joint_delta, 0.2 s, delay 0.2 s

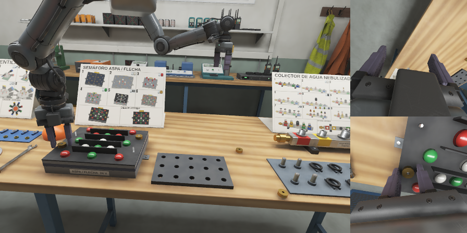R joints -55 59 -81 96 51 -21 145, -279 -352 71, 0 0 -100, 100 7 0, 36. L joints 24 -11 -39 89 16 -115 25, 461 -50 271, 0 0 -100, 0 -100 0, 94. Torso joints 689. Base. Camera -104 -979 399, 30 88 -38, 95 -30 4

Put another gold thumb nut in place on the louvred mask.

R536575442605535465433505 L499500500499500502500500 T501 B500500500
